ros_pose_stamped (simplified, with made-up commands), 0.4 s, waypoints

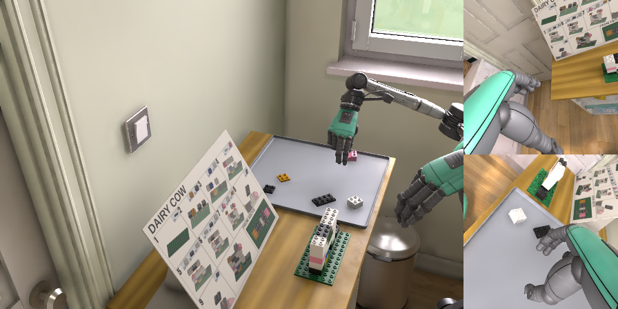R 357 -489 86, 1 0 -100, 47 88 0, 56, tips 15 11 124, 23 82 125, 7 82 125, -10 40 66, -22 39 59. L 349 95 346, 0 0 -100, -100 0 0, 96, tips 15 12 123, 21 -106 124, 4 -106 125, -13 -107 122, -28 -104 102. Base. Camera 691 751 909, 1 -84 -54, -100 2 -5
right_pose: {position: {x: 0.3572, y: -0.4889, z: 0.0858}, orientation: {x: 0.242, y: 0.970, z: 0.001, w: 0.006}}
right_gripper: {position: 0.0560}
right_thumb: {thumb_x: 0.0148, thumb_y: 0.0110, thumb_z: 0.1243}
right_index: {index_x: 0.0232, index_y: 0.0819, index_z: 0.1250}
right_middle: {middle_x: 0.0068, middle_y: 0.0821, middle_z: 0.1249}
right_ring: {ring_x: -0.0101, ring_y: 0.0402, ring_z: 0.0658}
right_little: {little_x: -0.0217, little_y: 0.0395, little_z: 0.0593}
left_pose: {position: {x: 0.3490, y: 0.0950, z: 0.3463}, orientation: {x: 0.707, y: -0.707, z: 0.000, w: 0.000}}
left_gripper: {position: 0.0960}
left_thumb: {thumb_x: 0.0151, thumb_y: 0.0120, thumb_z: 0.1231}
left_index: {index_x: 0.0211, index_y: -0.1057, index_z: 0.1242}
left_middle: {middle_x: 0.0040, middle_y: -0.1063, middle_z: 0.1253}
left_ring: {ring_x: -0.0125, ring_y: -0.1069, ring_z: 0.1216}
left_little: {little_x: -0.0281, little_y: -0.1044, little_z: 0.1022}
base: {forward: 0.0000, left: 0.0000, turn_left: 0.000}

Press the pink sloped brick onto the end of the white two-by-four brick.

right_pose: {position: {x: 0.3141, y: -0.5782, z: 0.0612}, orientation: {x: 0.109, y: 0.994, z: -0.002, w: 0.006}}
right_gripper: {position: 0.0564}
right_thumb: {thumb_x: 0.0149, thumb_y: 0.0106, thumb_z: 0.1242}
right_index: {index_x: 0.0232, index_y: 0.0821, index_z: 0.1250}
right_ring: {ring_x: -0.0102, ring_y: 0.0406, ring_z: 0.0656}
right_little: {little_x: -0.0210, little_y: 0.0395, little_z: 0.0587}
